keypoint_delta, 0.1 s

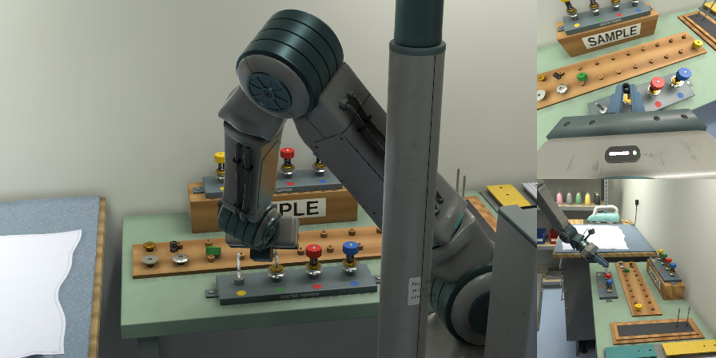R -4 698 1341, 16 59 79, 99 -4 -17, 13. Base. Camera 791, -1 40 92, 100 2 0

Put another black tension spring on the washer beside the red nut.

R502504495516494502491496505 B500500500
